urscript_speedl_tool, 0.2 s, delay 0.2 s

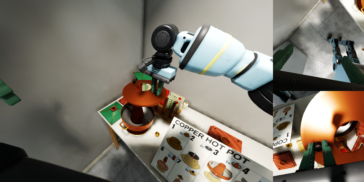R 89 252 322, 0 100 1, -70 -1 71, 17. L -355 149 170, 0 100 1, 98 0 -20, 110. Base. Camera 615, 0 62 79, 100 0 0

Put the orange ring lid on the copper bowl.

speedl(in_tool([0.000, 0.000, 0.000, 0.00, 0.00, 0.00]), a=5) # right
rq_move(255) # right
speedl(in_tool([0.000, 0.000, 0.000, 0.00, 0.00, 0.00]), a=5) # left
rq_move(0) # left
set_base([0.001, 0.005, 0.07])
